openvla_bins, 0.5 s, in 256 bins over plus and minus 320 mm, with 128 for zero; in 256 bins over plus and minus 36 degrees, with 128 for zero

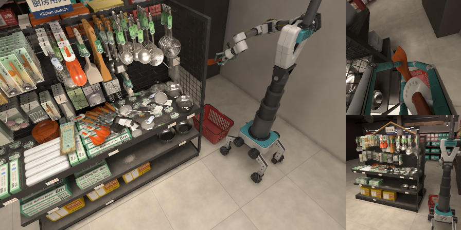R 389 -485 1831, -49 15 86, 83 39 40, 3, tips 0 -11 198, 5 5 197, -4 5 197. Base. Camera 1910, -5 -70 -71

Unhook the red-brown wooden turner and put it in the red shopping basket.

127 144 143 96 152 191 0 128 128 128 128 128 128 128 128 128 128 128 128
